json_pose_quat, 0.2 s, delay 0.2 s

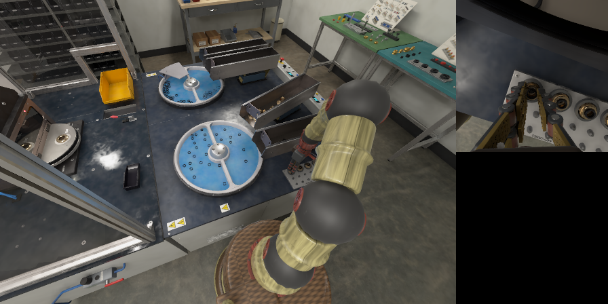R 406 -353 29, -1 1 -100, 39 -92 -1, 16. Base. Camera 47 162 903, 55 -19 -82, -33 -94 0
{"arm": {"position": [0.406, -0.353, 0.029], "rotation": [0.005, -0.980, -0.200, 0.005], "gripper": 0.016}, "base": [0.000, 0.000, 0.000]}

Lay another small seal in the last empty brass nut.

{"arm": {"position": [0.405, -0.352, 0.029], "rotation": [0.003, -0.980, -0.200, 0.002], "gripper": 0.009}}
